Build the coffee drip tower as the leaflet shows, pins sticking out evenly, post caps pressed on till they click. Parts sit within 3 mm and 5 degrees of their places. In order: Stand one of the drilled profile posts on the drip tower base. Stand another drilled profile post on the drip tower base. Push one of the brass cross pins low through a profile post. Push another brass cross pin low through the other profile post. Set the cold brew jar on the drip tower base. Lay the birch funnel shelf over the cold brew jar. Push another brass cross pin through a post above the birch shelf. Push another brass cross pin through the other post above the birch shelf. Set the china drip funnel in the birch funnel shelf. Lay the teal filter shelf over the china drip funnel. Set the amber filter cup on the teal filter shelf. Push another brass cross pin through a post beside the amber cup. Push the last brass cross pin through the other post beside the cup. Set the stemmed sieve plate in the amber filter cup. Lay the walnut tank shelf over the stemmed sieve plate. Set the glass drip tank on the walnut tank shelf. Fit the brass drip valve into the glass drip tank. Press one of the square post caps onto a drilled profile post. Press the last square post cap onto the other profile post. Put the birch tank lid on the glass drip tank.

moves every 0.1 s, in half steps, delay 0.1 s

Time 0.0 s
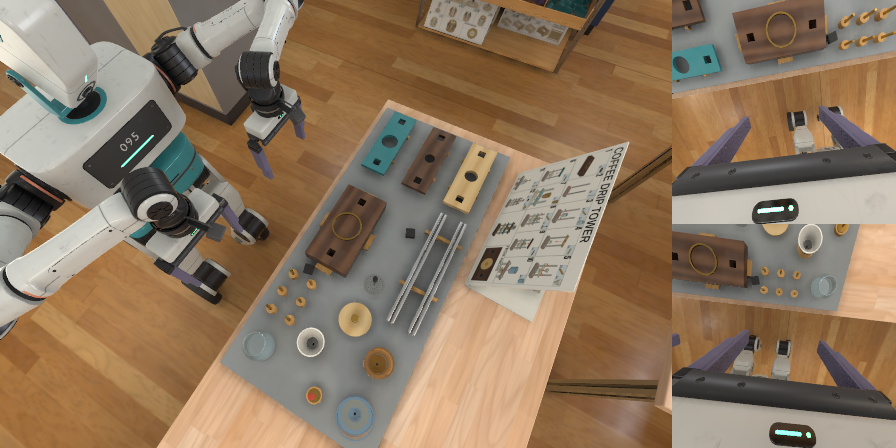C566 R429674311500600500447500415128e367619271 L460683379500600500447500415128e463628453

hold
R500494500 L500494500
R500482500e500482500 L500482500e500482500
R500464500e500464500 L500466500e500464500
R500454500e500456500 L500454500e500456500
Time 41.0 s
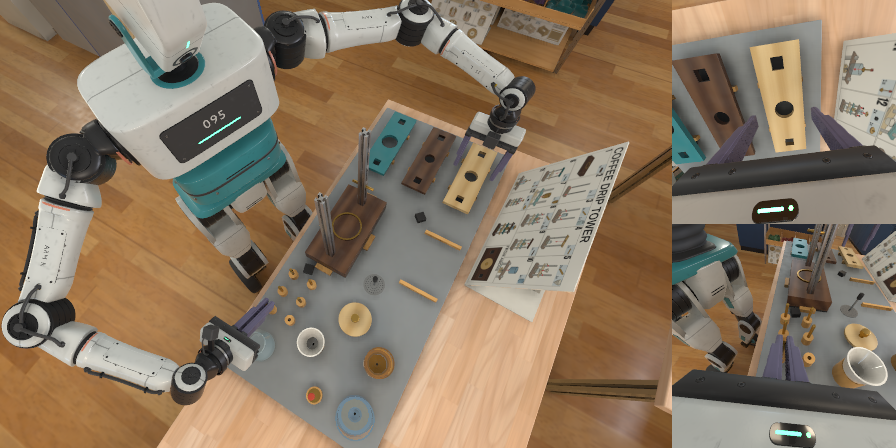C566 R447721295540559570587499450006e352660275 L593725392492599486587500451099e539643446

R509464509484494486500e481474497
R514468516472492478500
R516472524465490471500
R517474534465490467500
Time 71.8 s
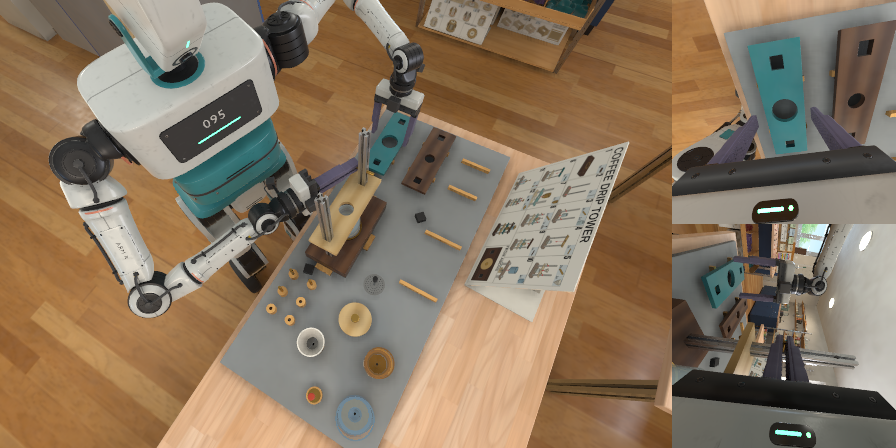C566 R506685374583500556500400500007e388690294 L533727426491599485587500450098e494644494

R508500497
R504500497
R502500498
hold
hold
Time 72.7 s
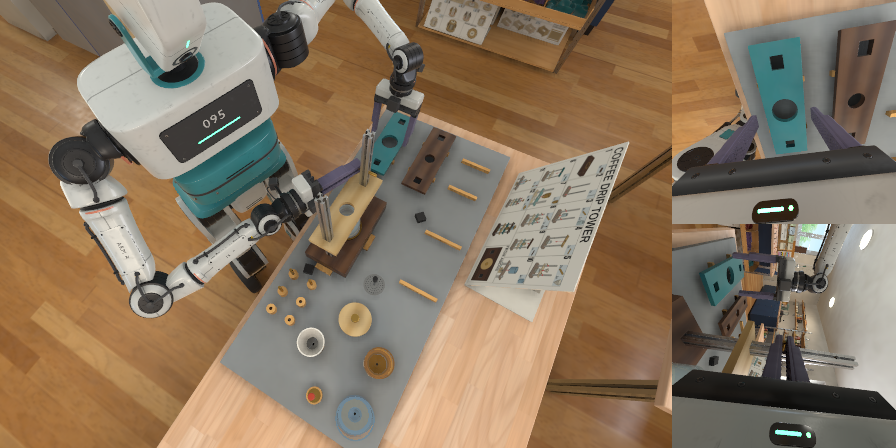C566 R507685374583500555500400500026e389690294 L533727426491599485587500450098e494644494

R502502500
hold
R500502500
R494500503500498500500
R487500508
R476500516
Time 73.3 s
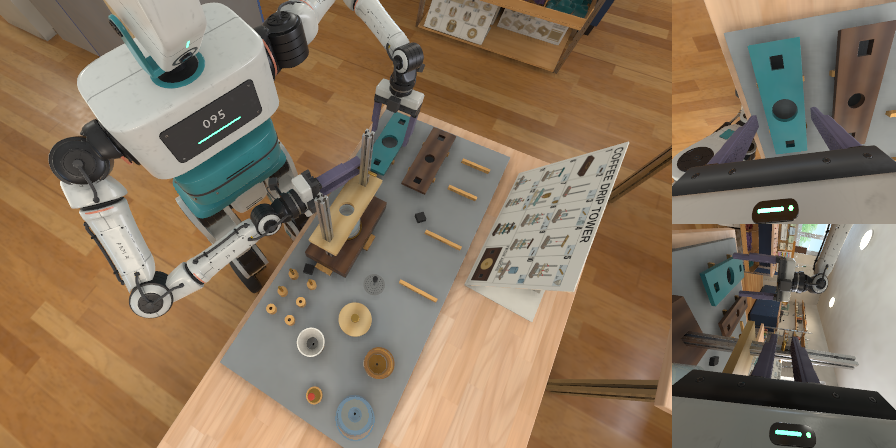C566 R506685374583501556501400500026e388690293 L533727426491599485587500450098e494644494

R466498513501500504500
R457498496504500514500
R450500473509500523500
R438500450515502534500
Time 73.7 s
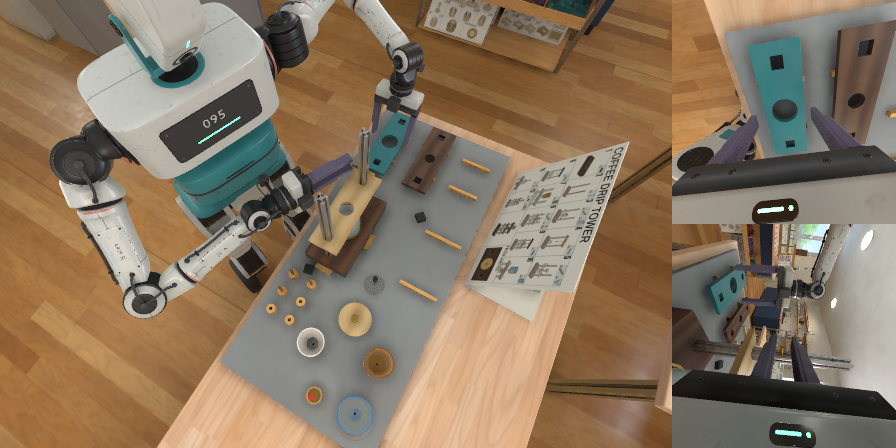C566 R498684375583505556508400498026e381688290 L533727426491599485587500450098e494644494

R432502435520502541500
R433506427523504545500
R440510424523506545500e440392438
R449516429520506541500e450388449
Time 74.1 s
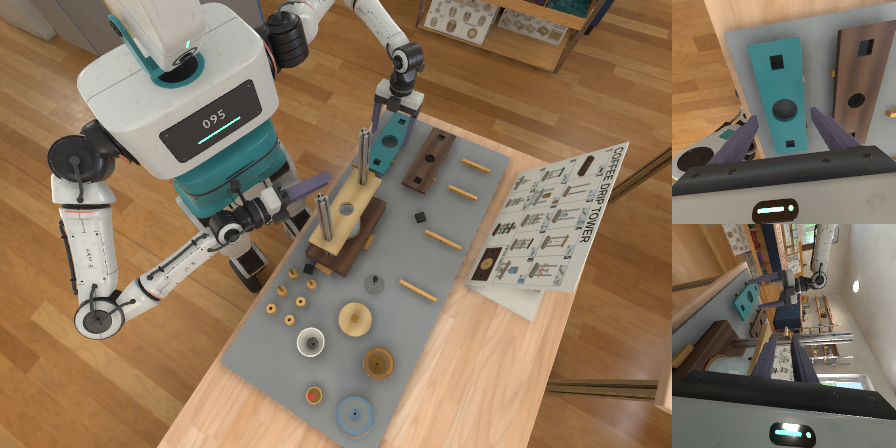C566 R483686360580522556537409482026e367669276 L533727426491599485587500450098e494644494

R456518434520506538500e463378457
R465516442517506532500e477386469
R475514451514506524500e489400481
R483516454511506521500e479454495
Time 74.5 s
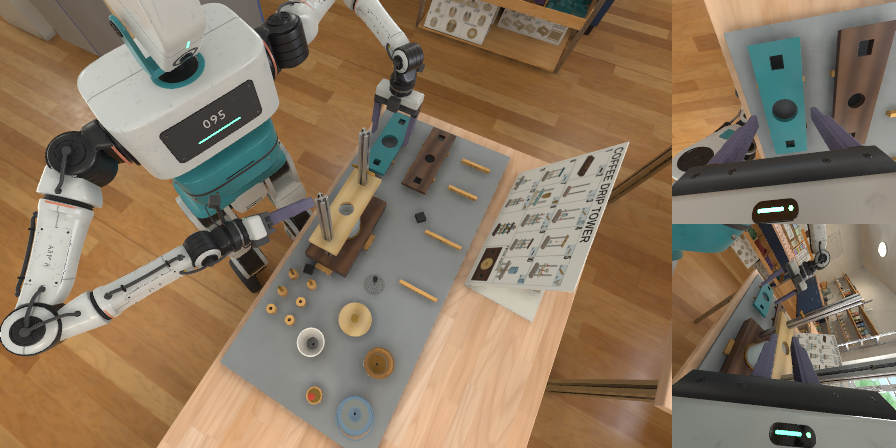C566 R474689347576534556558425467026e361646270 L533727426491599485587500450098e494644494

R483516456509506521500e461506508
R473522451514508526500e452520515
R464534435521512535500e446512516
R462544423526514541500e456506515
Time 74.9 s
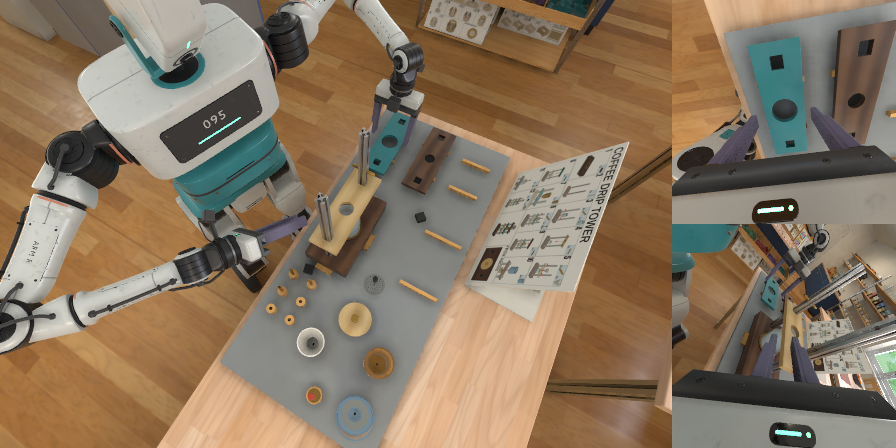C566 R468694336572543555568441457026e350647273 L533727426491599485587500450098e494644494

R464552420526516541500e469500511
R466556420524518541500 Le498506500
R467560424524518541500
R472558433522516537500
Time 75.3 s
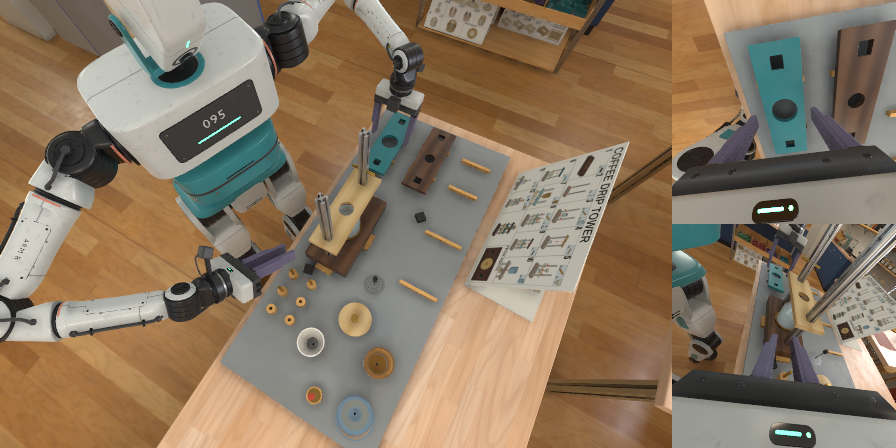C566 R460705318564552556575474439026e345648274 L533727426491599485587500450098e494645494

R478550447517512530500
R485538464511508521500
R491526479506506513500
R494516487503504508500
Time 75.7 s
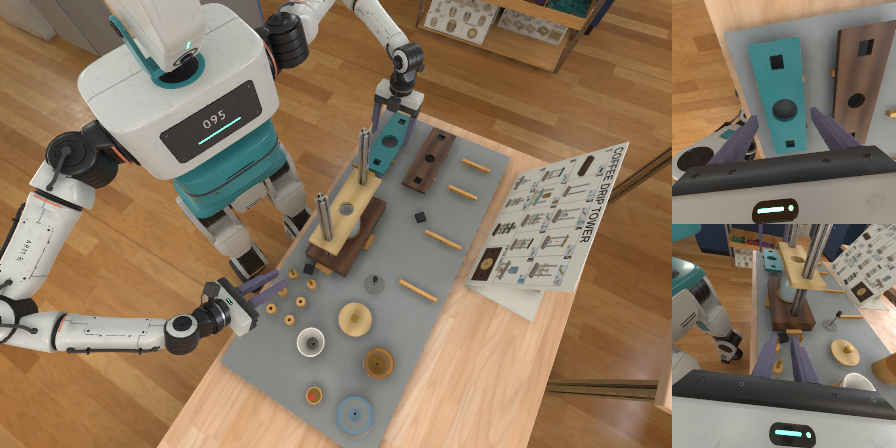C566 R456715308558557558572497431026e347649274 L533727426491599485587500450098e494645494

R497510492501502506500
hold
hold
R500500500
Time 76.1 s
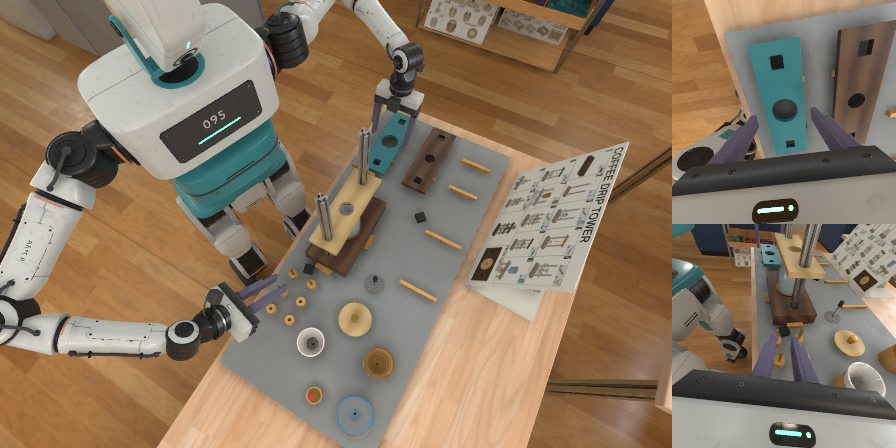C566 R455717307557559558571500430026e347649274 L533727426491599485587500450098e494645494

hold
hold
R498516500500502500500
R496532501
R498534500e510508499
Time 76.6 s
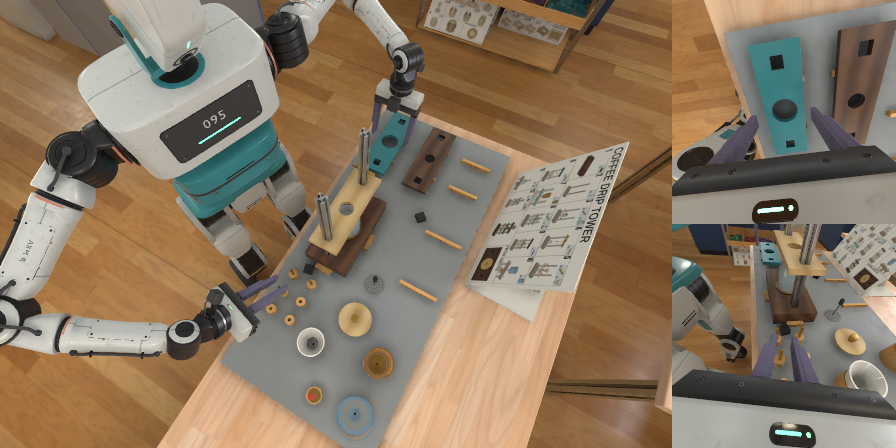C566 R455720307557559557571500429026e347651274 L533727426491599485587500450098e494645494

R500528500e510506499
R500520498
R498514500
hold
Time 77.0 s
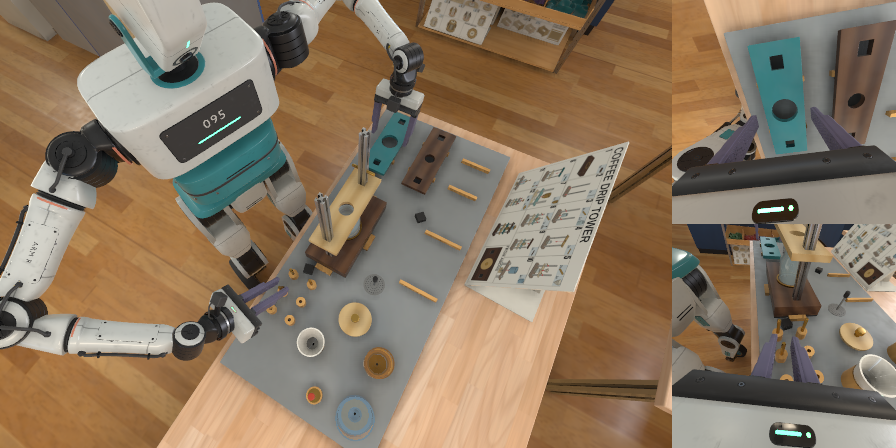C566 R455725307557559557571500429026e349652274 L533727426491599485587500450098e494645494

R500502500
hold
hold
R500500500500500500474
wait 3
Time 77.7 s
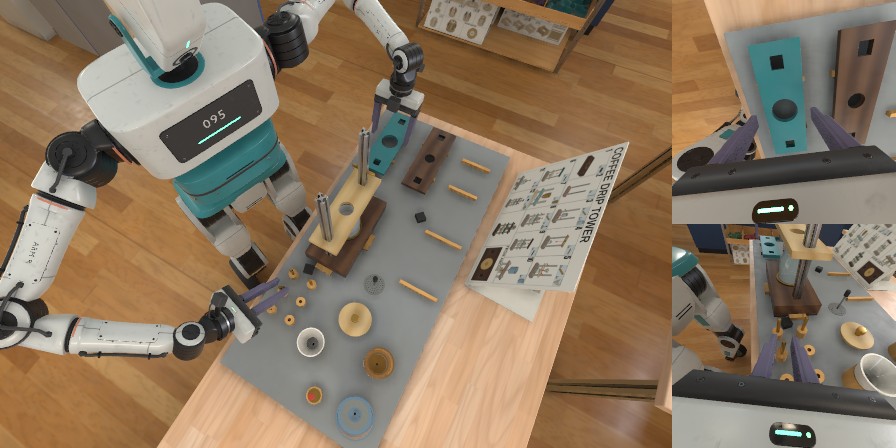C566 R455725307557559557571500429011e349652274 L533727426491599485587500450098e494645494

hold
hold
R500490500
R500472500
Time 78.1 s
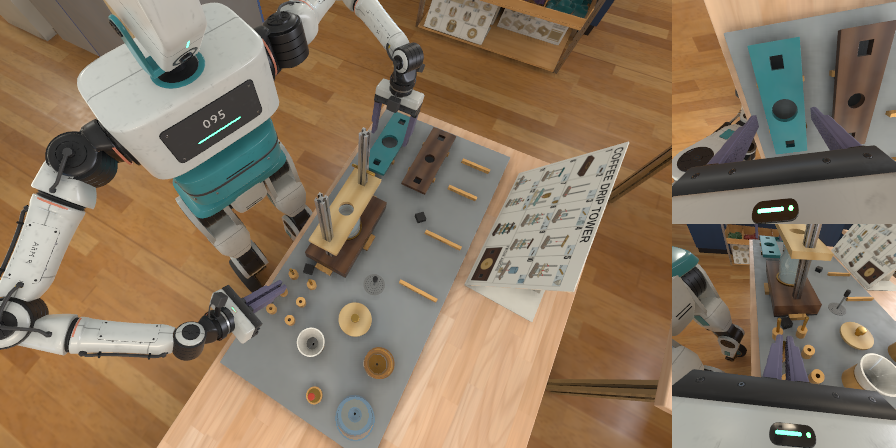C566 R455725307557559557571500429006e349652274 L533727426491599485587500450098e494645494

R502464502498502498500
R507470503493504497500
R513478506486508490500
R518484512479512481500
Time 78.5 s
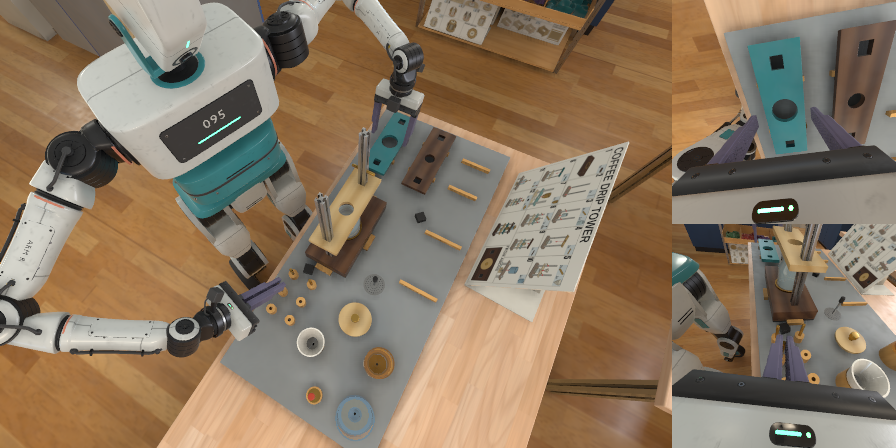C566 R456719307560560553569496428006e345648275 L533727426491599485587500450098e494645494

R519482517476514475500
R516480516476512475500
R516482514476510477500e499472496
R513482516481508479500e505478495
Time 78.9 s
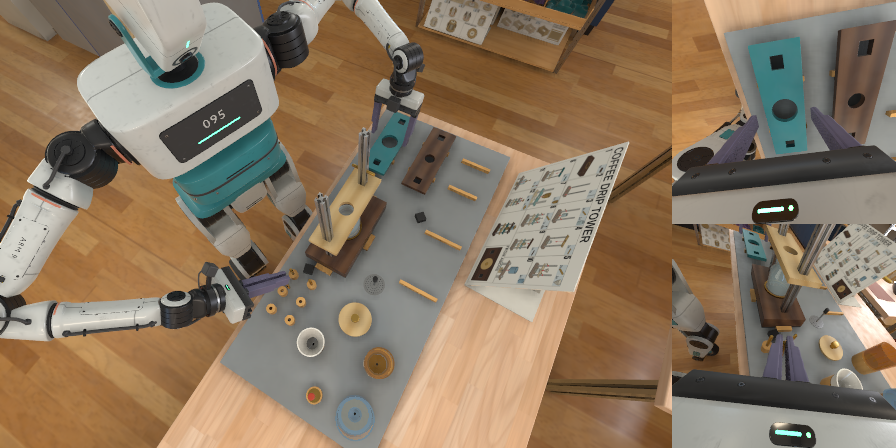C566 R459715310574557536559471424006e342645275 L533727426491599485587500450098e494645494

R509482517487504482500
R506486513490502485500
R505488509490502487500
R505490507488504488500
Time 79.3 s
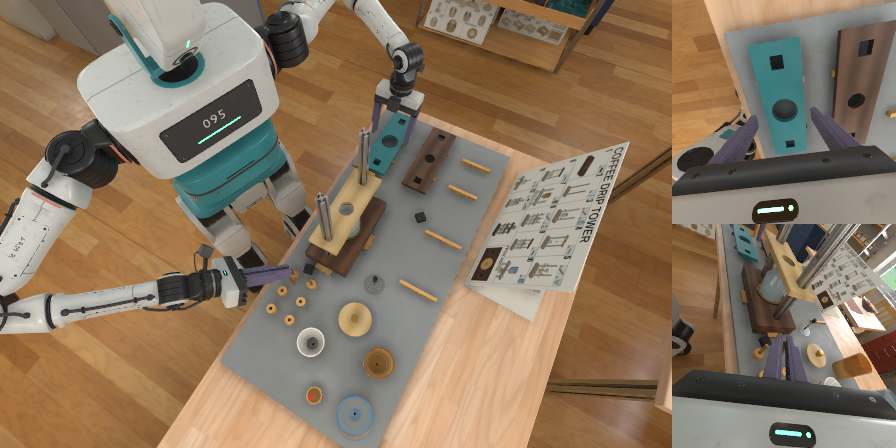C566 R461711314582550528552456427006e338650278 L533727426491599485587500450098e494645494

R507488507488504486500
R507484509485504482500e477542526
R508478513482504476500e474548532
R509474519480504473500e472558543
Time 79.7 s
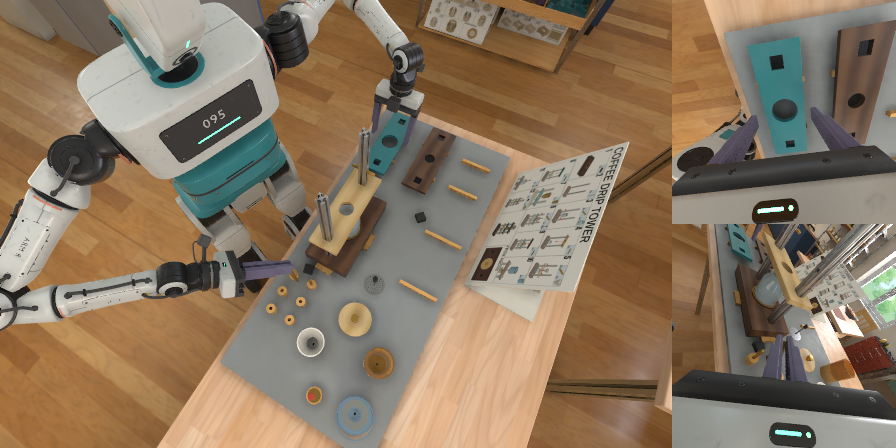C566 R463708316588542521544443431006e333660284 L533727426491599485587500450098e494645494

R509470523477502469500e473562550
R510466525475502465500e473568563
R511460531472500462500e473576577
R509458535470498460500e475582593
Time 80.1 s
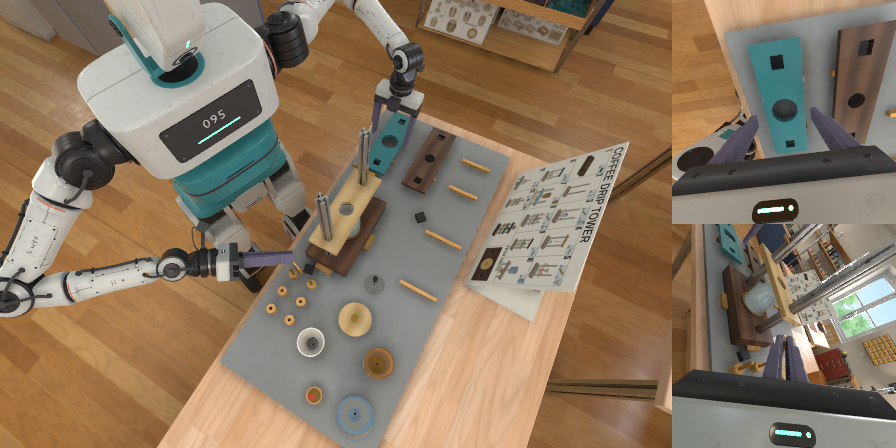C566 R465701321596523514526423442006e327674297 L533727426491599485587500450098e494645494

R508458537470496458500
R508456541470492458500
R508458543472488462500
R511460549474484463500
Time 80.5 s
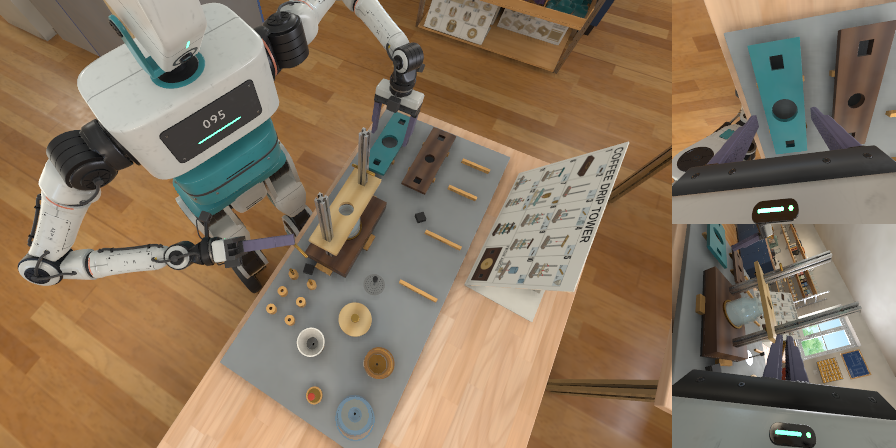C566 R467691330599496517502407463006e326690318 L533727426491599485587500450098e494645494

R513466549477480467500
R516474542485478478500
R515484532490480487500
R513494518493484495500
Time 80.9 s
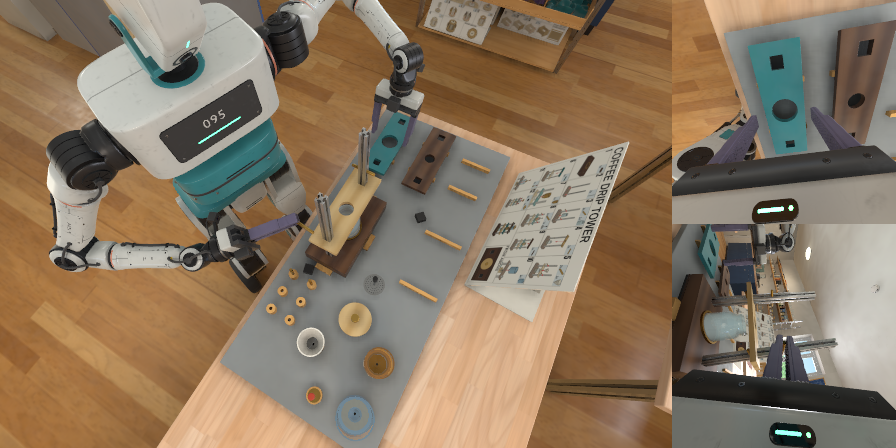C566 R470685339592479533487404476006e334696320 L533727426491599485587500450098e494645494

R512500510498490498500
R508500503
R506500499500498502500
hold
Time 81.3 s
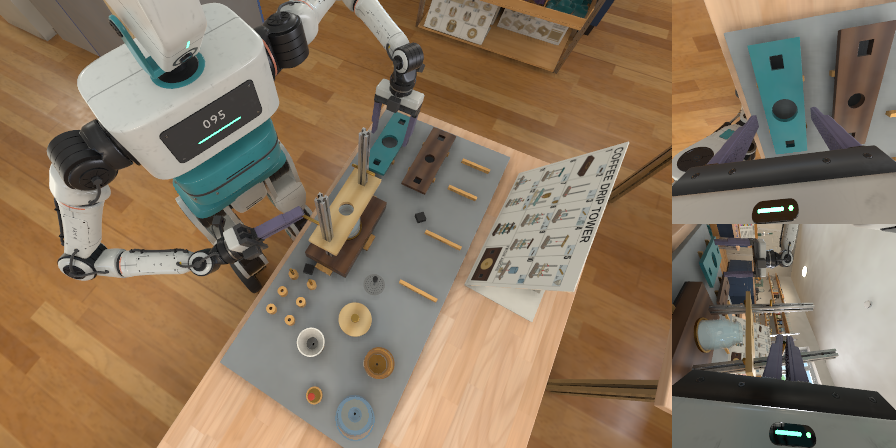C566 R473684341590478539487404477006e337697316 L533727426491599485587500450098e494645494

hold
hold
hold
R504500497
R507500495498500500500
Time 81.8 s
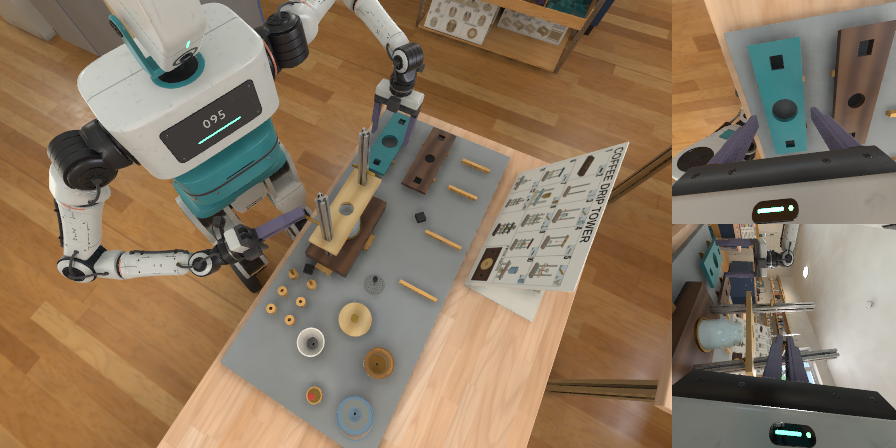C566 R473684341590479539487403477006e337697316 L533727426491599485587500450098e494645494

R509500495
R509500495
R509500495
R509500495
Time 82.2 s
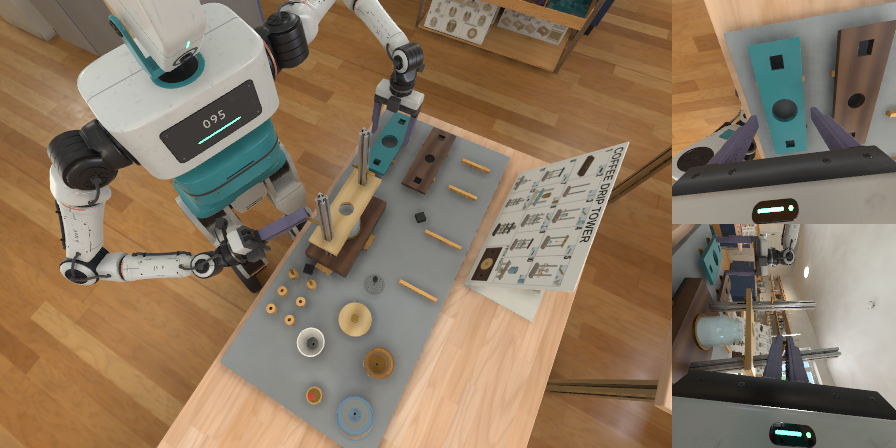C566 R475684340590479539487403478006e339697314 L533727426491599485587500450098e494645494

R509500495
R509500495
R509500495
R509500495
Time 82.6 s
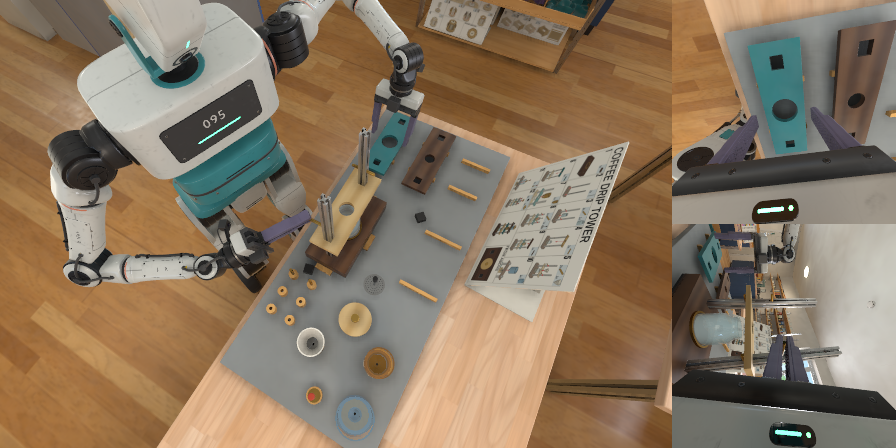C566 R477684338590479539487403478006e341697313 L533727426491599485587500450098e494645494

R509500495
R510502497
R510502497
R509502495
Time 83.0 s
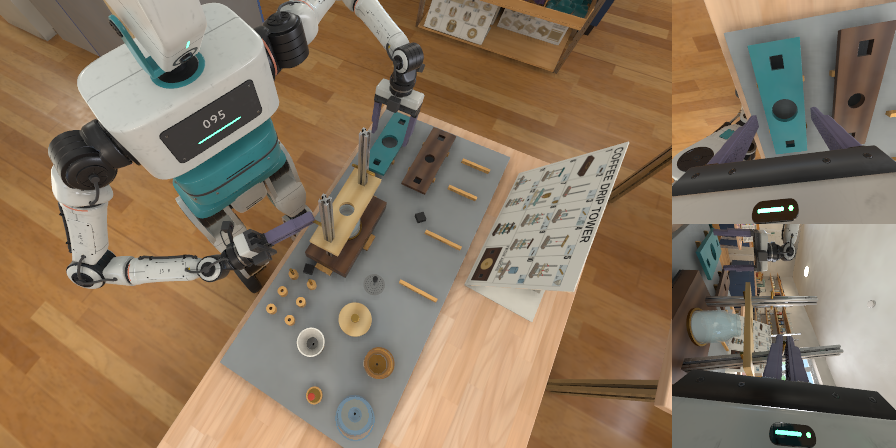C566 R479684337590479539487403478006e343698312 L533727426491599485587500450098e494645494

R509500495
R509500495
R509500495
R511502494
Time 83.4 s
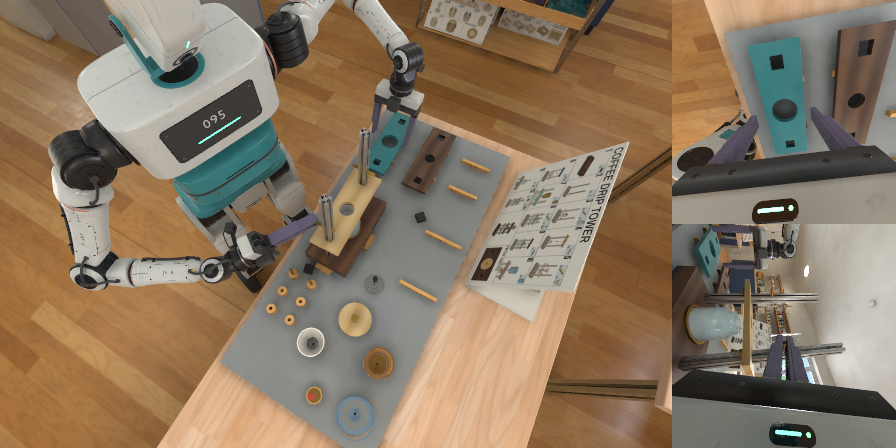C566 R481684336590479539487403478006e345698311 L533727426491599485587500450098e494645494

R511502494
R509500495
R509500495
R509502495
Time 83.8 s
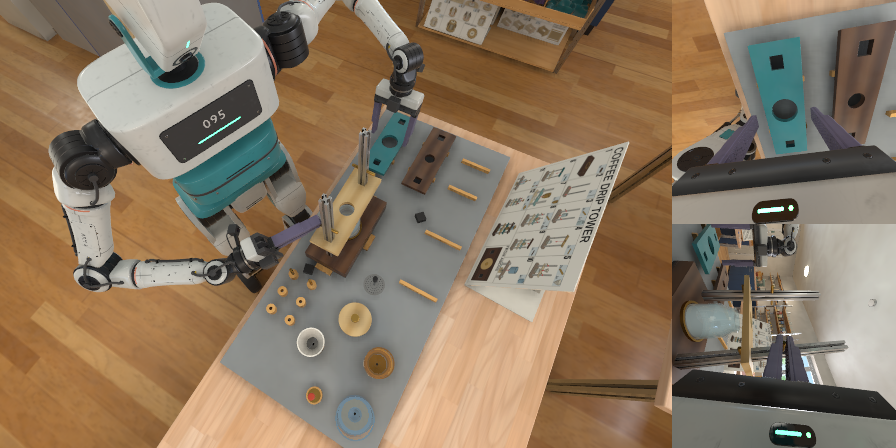C566 R483684335590479539487403478006e348699310 L533727426491599485587500450098e494645494

R509502495
hold
R502500498
hold
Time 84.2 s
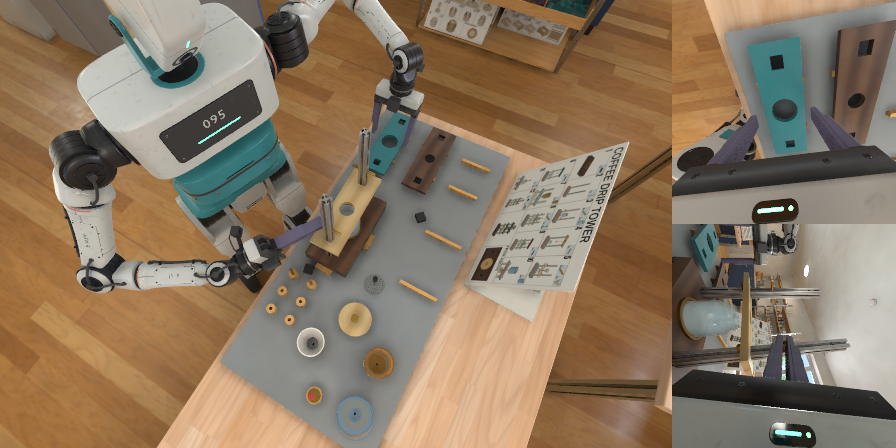C566 R484684334590479539487403478006e349699310 L533727426491599485587500450098e494645494

hold
R502502500
R502502500500502500540
R502502500500502500540
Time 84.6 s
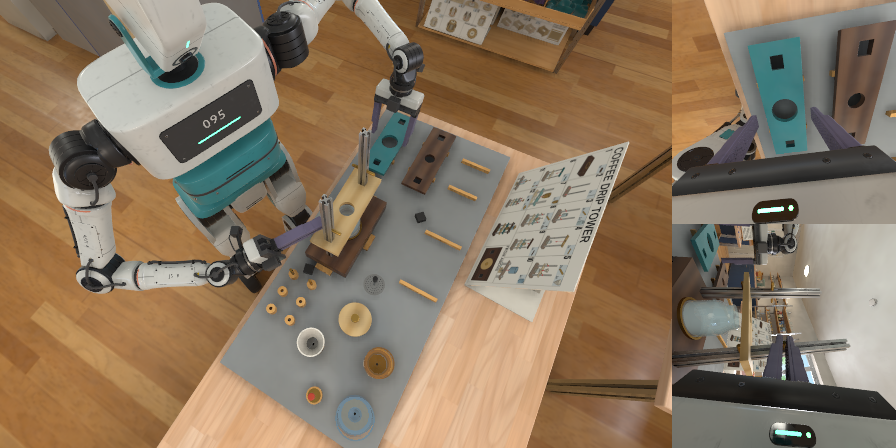C566 R484684334590479539487403478006e349699310 L533727426491599485587500450098e494645494

R502502500500500500540
R500500500500500502540
R502498498500500500500
hold
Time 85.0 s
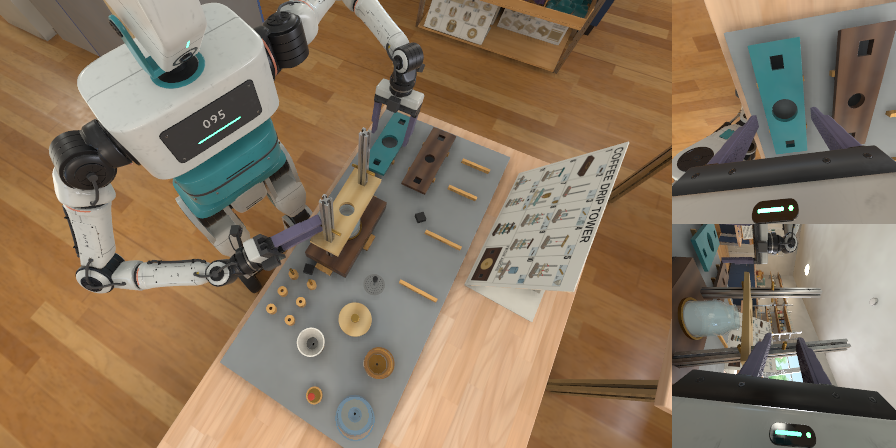C566 R484684334590480539488403478056e349699310 L533727426491599485587500450098e494645494

hold
R498498502
R493498505500500500500
R481498511
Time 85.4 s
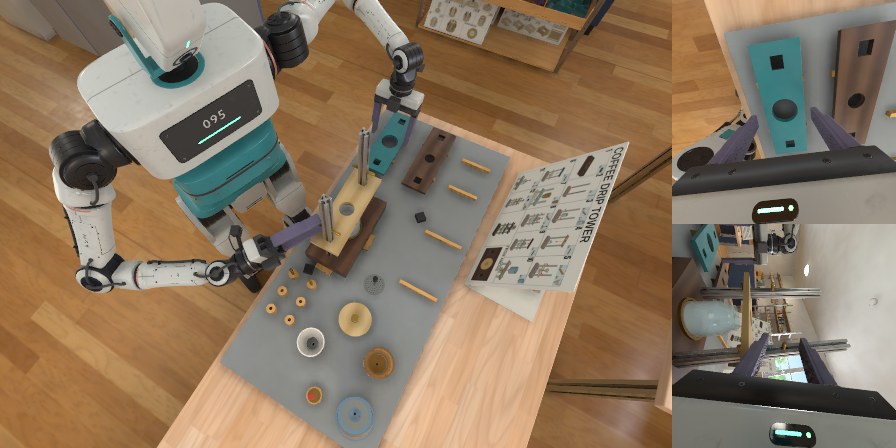C566 R484684335590480539488403478056e348699310 L533727426491599485587500450098e494645494

R468498515
R458496504507504505500
R453496485514512514500
R456502462523518521500
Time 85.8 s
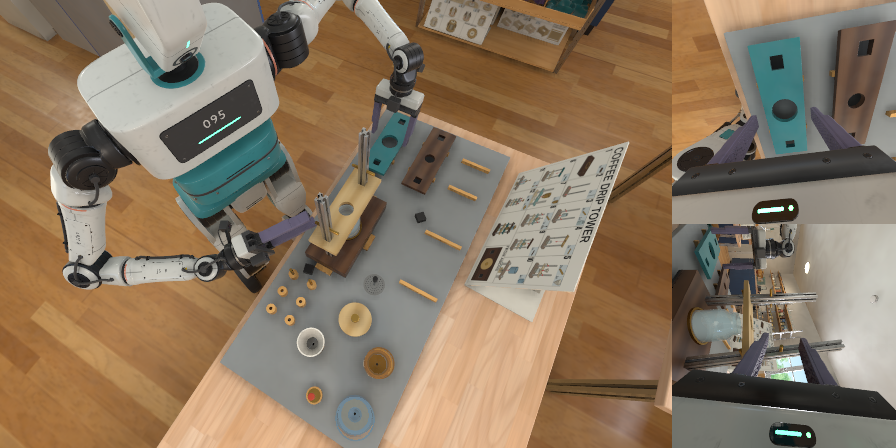C566 R475684335592482534492404473056e338695312 L533727426491599485587500450098e494645494

R463512443530520526500
R472524433533522530500
R482530430533524530500
R488534429535522529500
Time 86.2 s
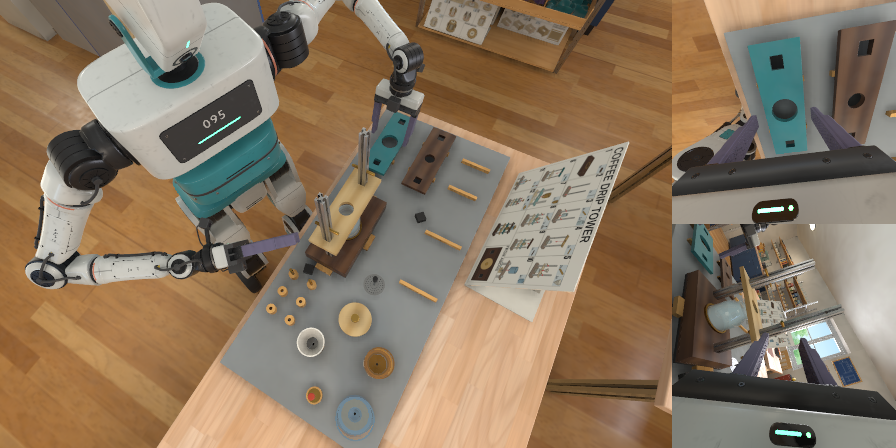C566 R468688321599497515505413451056e327685309 L533727426491599485587500450098e494645494

R493538428535522529500
R497540428533522530500
R500542431533520530500
R501536441528518526500
